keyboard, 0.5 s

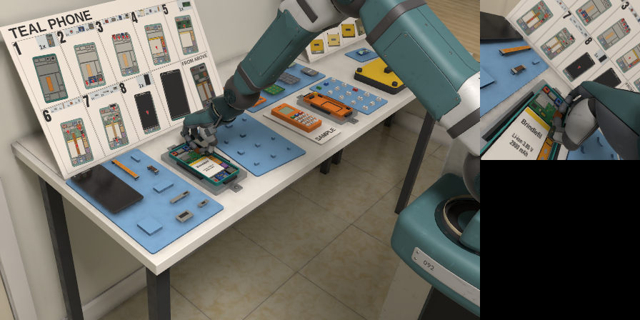R -53 693 1000, 2 100 3, -75 -1 66, 5, tips 18 32 107, 19 60 108, 6 45 64. Base. Camera 1507, 4 58 81, 100 -7 0

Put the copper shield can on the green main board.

> z6 thumb 0 -6 1 index 0 7 1 middle 0 0 2
